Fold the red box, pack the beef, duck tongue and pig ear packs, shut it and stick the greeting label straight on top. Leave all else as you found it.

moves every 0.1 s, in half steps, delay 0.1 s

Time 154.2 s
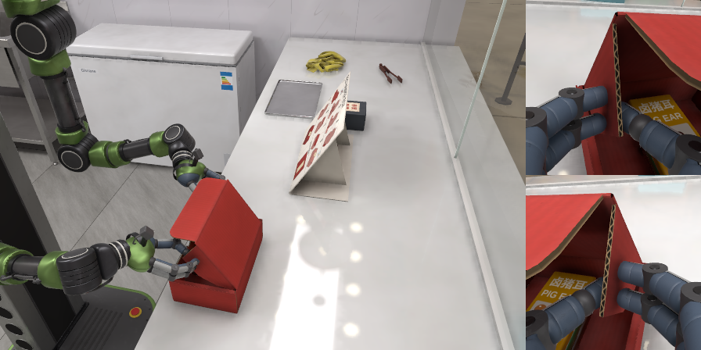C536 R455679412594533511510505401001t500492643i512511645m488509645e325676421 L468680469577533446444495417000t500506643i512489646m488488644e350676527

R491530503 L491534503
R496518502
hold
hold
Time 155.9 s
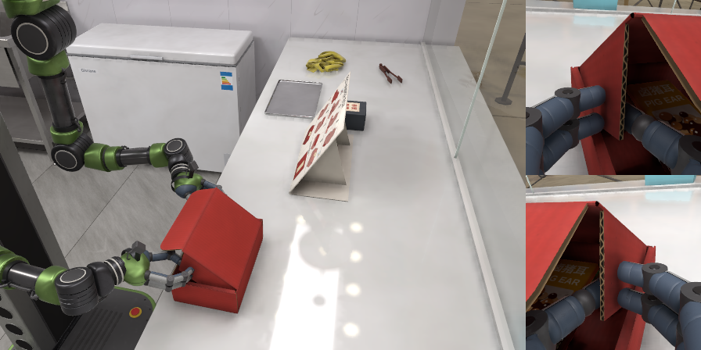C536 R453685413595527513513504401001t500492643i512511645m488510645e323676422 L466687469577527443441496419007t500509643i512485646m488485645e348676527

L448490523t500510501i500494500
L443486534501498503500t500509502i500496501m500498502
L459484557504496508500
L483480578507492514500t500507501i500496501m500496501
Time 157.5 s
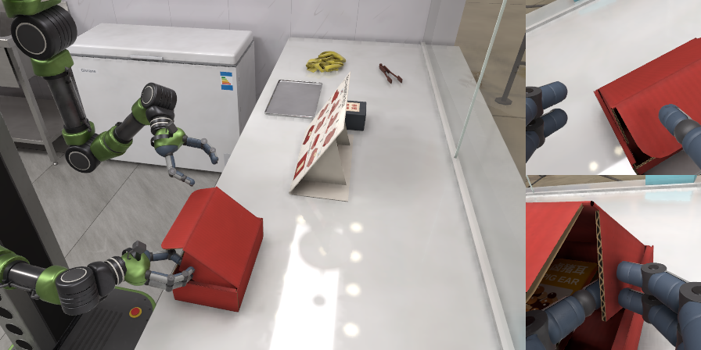C536 R453686413595527514513504401000t500493643i512510645m488510645e323676422 L456656470573549453433538436071t500545646i512457647m488456647e362676524

L471496403537540477500
L477510409528530483500
L483520426517518490500
L490524443
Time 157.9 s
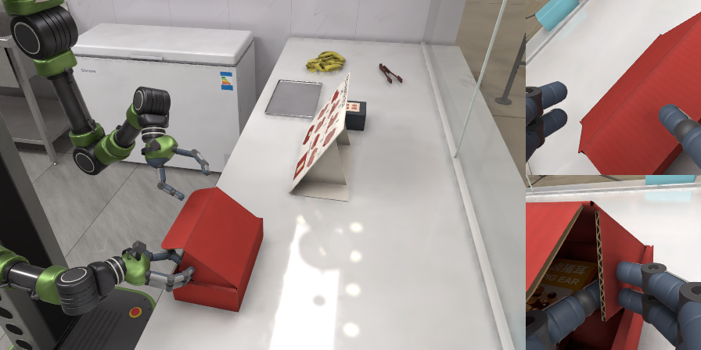C536 R453686413595527514513504401000t500493643i512510645m488510645e323676422 L453657455569551449428555458071t500545646i512457647m488456647e368675520

L494518467
L495510482
hold
hold
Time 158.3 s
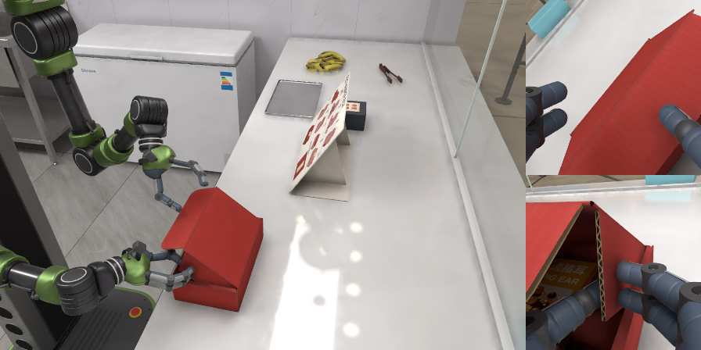C536 R453686413595527514513504401000t500493643i512510645m488510645e323676422 L452659450569551448428556459071t500545646i512457647m488456647e368675519

hold
hold
L501510503
Rt500507496i500495499m500496499 L504522505
Rt500503499i500498500m500499500 L505532506
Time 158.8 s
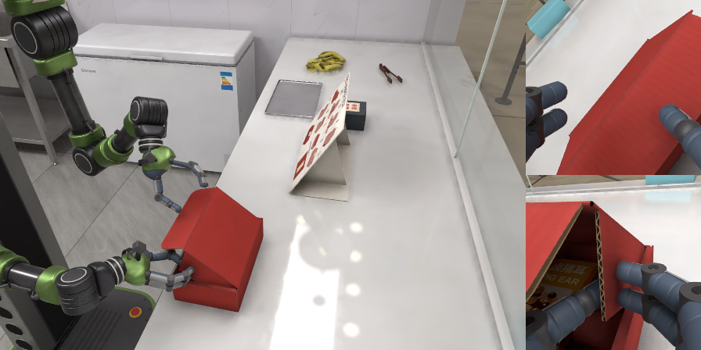C536 R453686413595527514513504401000t500493643i512510645m488510645e323676422 L452660450569551448428556460071t500545646i512457647m488456647e367675520

Rt500499500i500501500m500501500 L505534506
Rt500498500i500502500m500502500 L504524505
R500502500t500497500i500503500m500504500 L502514504
Rt500496500i500504500m500505500
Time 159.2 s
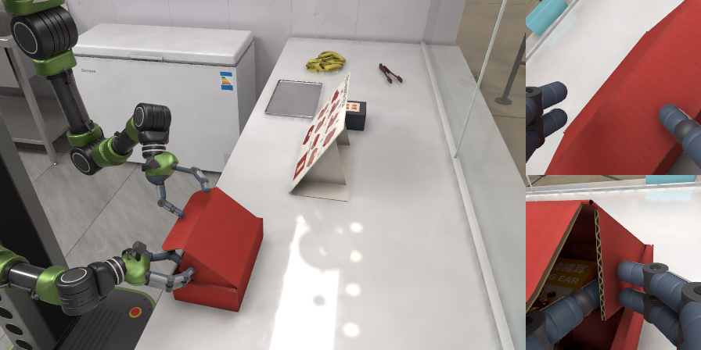C536 R453686413595527514513504401005t500490643i512513646m488512645e323676422 L453665451569551448428556460071t500545646i512457647m488456647e365676521

R496498499t500492501i500507500m500507500
R476496503t500491502i500506501m500506501
R455492506 Lt500501500
R438488502499500502500t500496501
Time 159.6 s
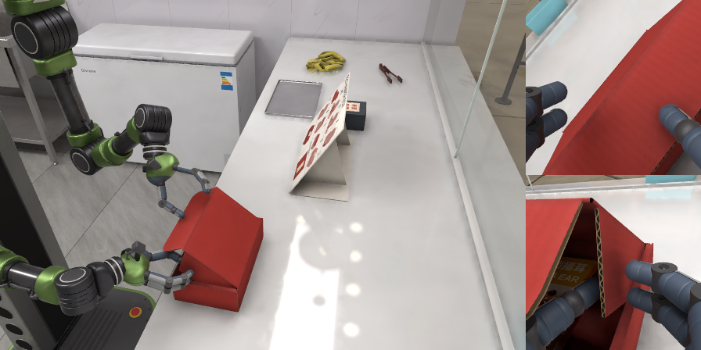C536 R450686413595528514513504401020t500482645i512519646m488519646e321675423 L453665451569551448428556459071t500545646i512457647m488456647e365676521

R435484492499502504500t500498501i500501500 L497500501
R441482465500504510500 L499508502
R452480439502508516500t500503500i500497500m500497500 L500520500t500500499m500501500
R463476422503510521500t500503499i500497499m500498500 L504538498t500496500i500503500m500503500
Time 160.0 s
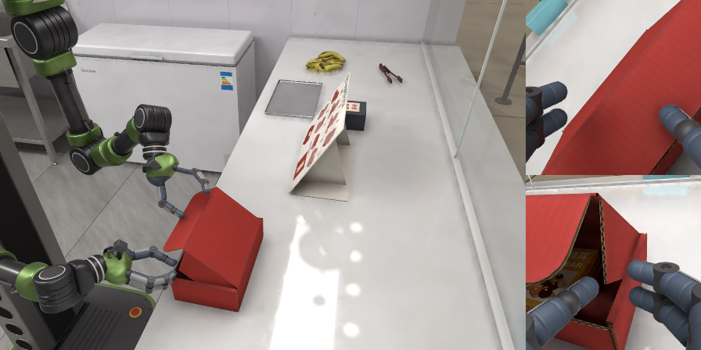C536 R441683409594532512511505401022t500480645i512519646m488519646e316674427 L453666451569551448428556459071t500545645i512457647m488456647e364676521

R476468418504510527500t500503500i500497500 L507552497t500494500i500504500m500505500
R498440436510512536500t500503499i500498499m500498499 L512558496t500497500i500503499m500503500
R523412460516512547500t500507498i500495499m500495499 L515558496t500501500i500500499m500499500
R538398480523514552500t500501500i500499500m500499500 L521552495t500504500i500497500m500498500
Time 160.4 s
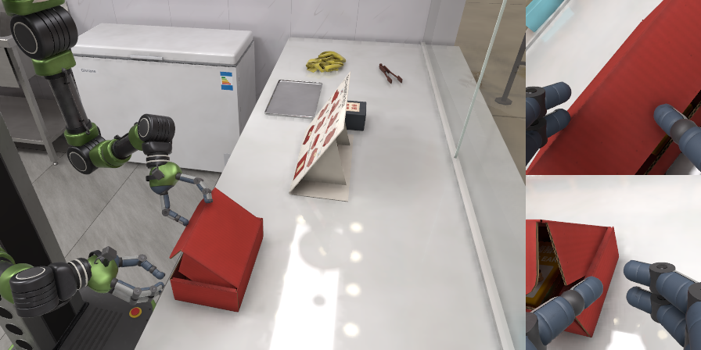C536 R440676398588547509504510401014t500485644i512516646m488516646e324676423 L455674450569551448428556460065t500541645i512460646m488458647e362676523

R543400490522512549500t500504499i500497499m500497499 L522542496m500498500
R529428496517510536500t500496502i500502501m500501501 L517528497t500504500
hold
R503482502m500502501 L503504499
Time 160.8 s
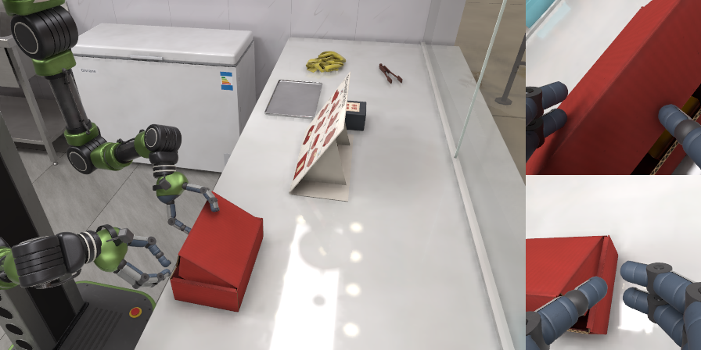C536 R445664397576565509495520402014t500484645i512515646m488515646e339675413 L458680450568551448428556460071t500545645i512457647m488456647e362676523

Lt500501501
hold
hold
R500500500 L503512499
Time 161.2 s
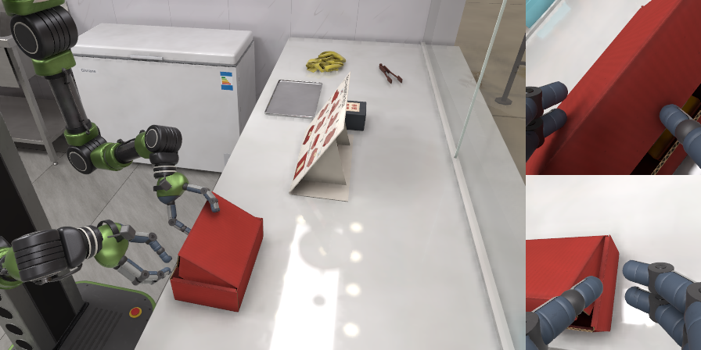C536 R445663397575565509495520402016t500483646i512516646m488516646e340675413 L458680450568551448428556460072t500545646i512457647m488456647e362676523

L504522501t500497500i500504500m500504500
L499532502t500496500
L493534500m500500499
L488530499t500496500m500503500
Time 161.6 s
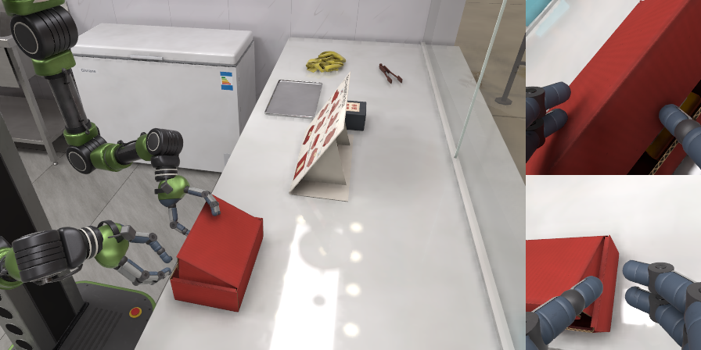C536 R445663397575565510495520402016t500483646i512516646m488516646e340675413 L458684450569551448428556460069t500545646i512460647m488456646e361676524

L490522500t500495500i500502500m500505500
Lm500507501
L497506501m500508500
hold
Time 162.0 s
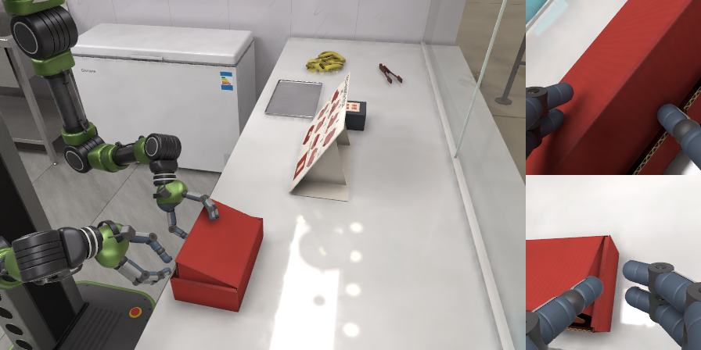C536 R445663397575565510495520402016t500483646i512516646m488516646e340675413 L457686450569551448428557460068t500544646i512462647m488455646e359676524

hold
hold
L496498502503500514500t500498500m500504500
L492494504505500525500t500499500m500499500
L491494506509498537500t500501500i500499500m500499500
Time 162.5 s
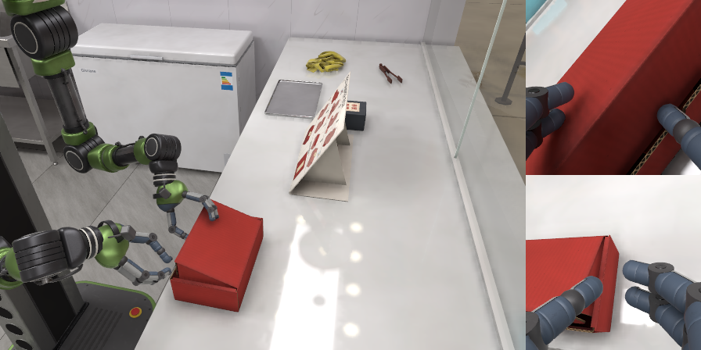C536 R445663397575565510495520402016t500483646i512516646m488516646e340675413 L456686450567553448426555460069t500544646i512462647m488454646e361676524

L488498507511498544500t500501500
L486512507513498545500
L483524508509500540500i500499500
L484534509507500529500
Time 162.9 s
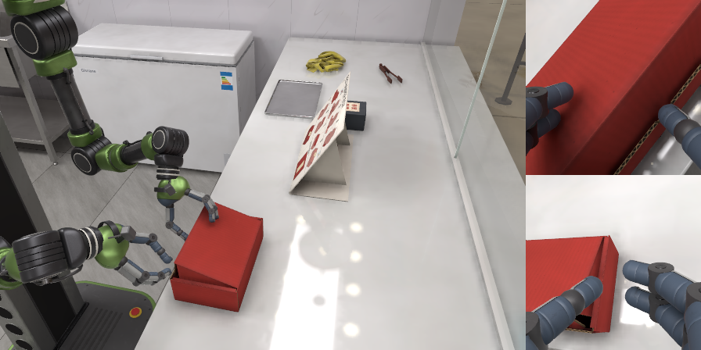C536 R445663397575565510495520402016t500483646i512516646m488516646e340675413 L454687451554569452416540463071t500545646i512461647m488451646e369675520

L486536507m500504500
L489532505
L493526503m500505500
L496518502
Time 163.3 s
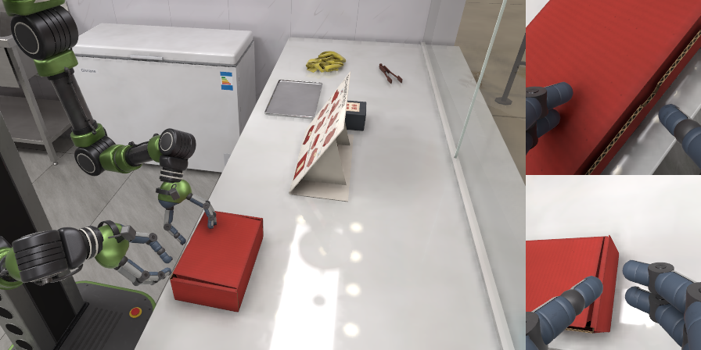C536 R445663397575565510495520402016t500483646i512516646m488516646e340675413 L452692452547575454413533464072t500545646i512461647m488451646e369675520

L497512501m500506500
L497508501
Lm500506501
Lm500507501
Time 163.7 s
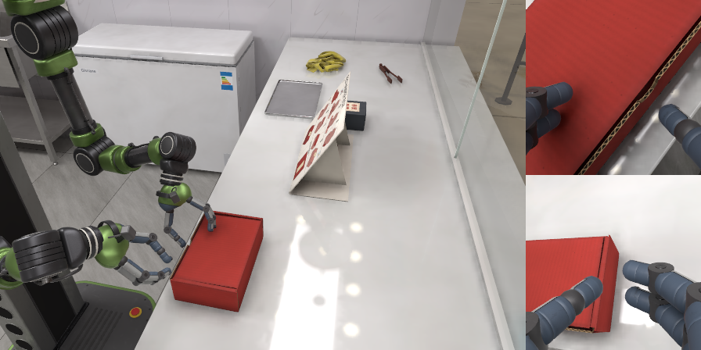C536 R445663397575565510495520402016t500483646i512516646m488516646e340675413 L452694452547575454413533463072t500545646i512461647m488451646e368675520

hold
Lm500508501
Lm500509500
hold
Lm500510500
L497498501t500496500i500504500m500509501
L496478507t500488500i500512500m500514501
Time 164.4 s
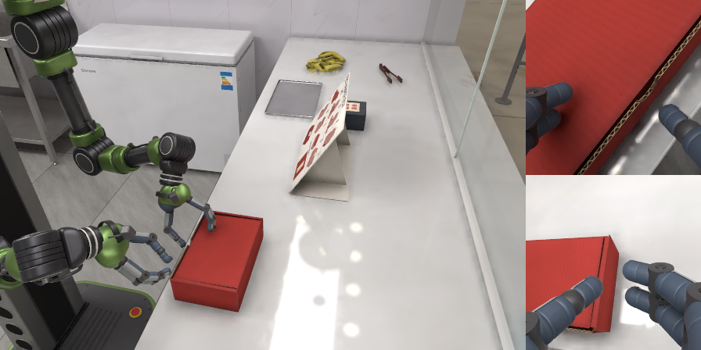C536 R445663397575565510495520402016t500483646i512516646m488516646e340675413 L452694452548575454413533463071t500544646i512461647m488451646e368675520

L493452514499500502500i500512500m500513501
L497428529502500494500t500488500i500512500m500512500
L505416547506498485500t500488500i500511500m500512500
L523424573516498465500t500488500i500506500m500512500
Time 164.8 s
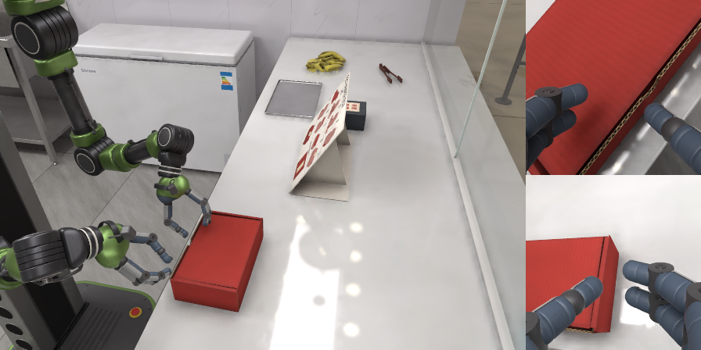C536 R445663397575565510495520402016t500483646i512516646m488516646e340675413 L452685455549574455414535464042t500530646i512475647m488466647e369675520

L542434599525496449500t500494500i500505500m500513500
L557446616533496438500t500498499i500502499m500502499
L564450623536496433500t500495499i500505499m500503499
L566452624535496430500t500498500i500501500m500504500
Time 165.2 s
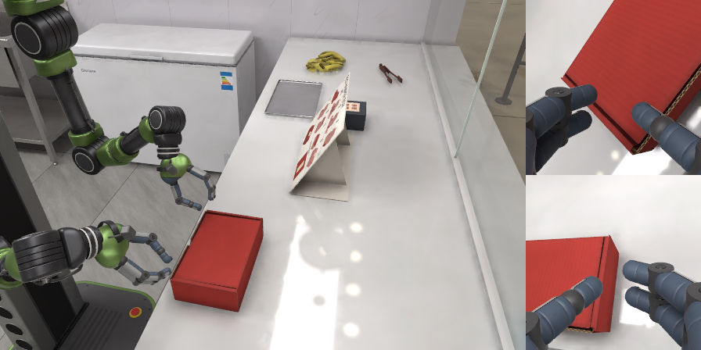C536 R445663397575565510495520402016t500483646i512516646m488516646e340675413 L460676472570562466429563470028t500523645i512480646m488475646e365676522

L565456619534494431500t500496499i500503499m500505499
L552464598529496443500t500493497i500505498m500508498
L537474574524496458500t500501500i500499500m500502500
L521484543m500500501
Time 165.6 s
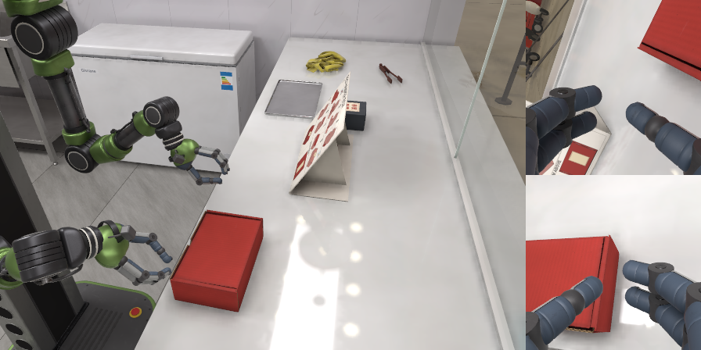C536 R445663397575565510495520402016t500483646i512516646m488516646e340675413 L469669488587542476453586481017t500517644i512484645m488482645e358676525

L510492524507498486500
L503496509
hold
hold
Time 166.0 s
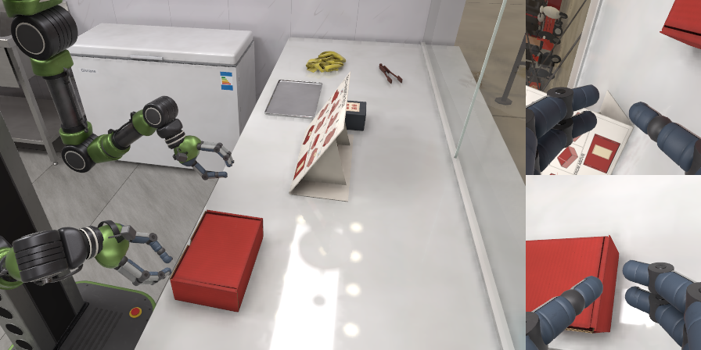C536 R445663397575565510495520402016t500483646i512516646m488516646e340675413 L471669491590537478459590484024t500521645i512481646m488480647e356676526

L497498501500500500500
hold
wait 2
B501505500
B502515500
